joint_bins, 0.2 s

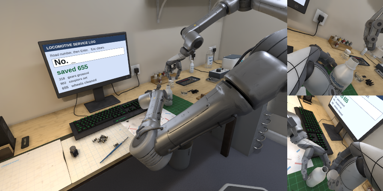R joints 110 38 -114 92 -92 27 -136, 627 35 184, 0 0 -100, 77 63 0, 20, tips 15 31 134, 25 67 135, 7 67 135, -11 46 60. L joints 28 42 -41 104 74 -27 49, 639 72 66, -13 -90 -42, -99 14 0, 71, tips 12 -9 134, 25 -96 135, 7 -96 135, -11 -96 131. Torso joints 675. Camera -21 658 505, 76 -48 -44, -56 -83 -8

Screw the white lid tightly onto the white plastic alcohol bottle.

128 128 128 128 128 128 128 12 128 128 128 129 128 129 128 128 128 128 128 128 128 127 128 128 125 128 130 173 128 129 128 128 129 128 128 128 128 128 128 128 128
